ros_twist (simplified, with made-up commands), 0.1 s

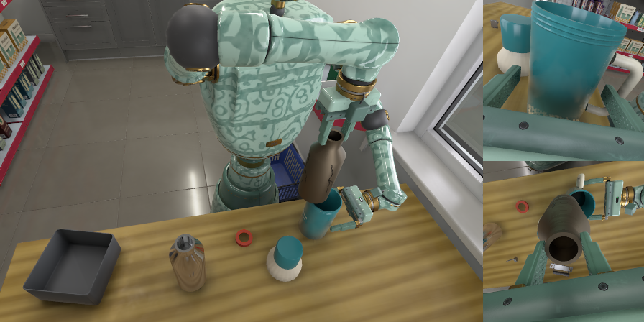R 381 -5 409, 0 0 -100, 10 99 0, 45. L 403 68 90, -21 -96 -17, -98 21 0, 110. Base. Camera 716 -397 817, -61 30 -73, 39 92 5

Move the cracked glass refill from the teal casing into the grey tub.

right_twist: {linear: {x: -0.075, y: -0.218, z: -0.028}, angular: {x: 0.00, y: 0.04, z: -0.61}}
right_gripper: {position: 0.041}
left_twist: {linear: {x: -0.014, y: -0.078, z: -0.002}, angular: {x: 0.00, y: 0.00, z: 0.00}}
left_gripper: {position: 0.110}
cmd_vel: {linear: {x: 0.000, y: 0.000}, angular: {z: 0.00}}
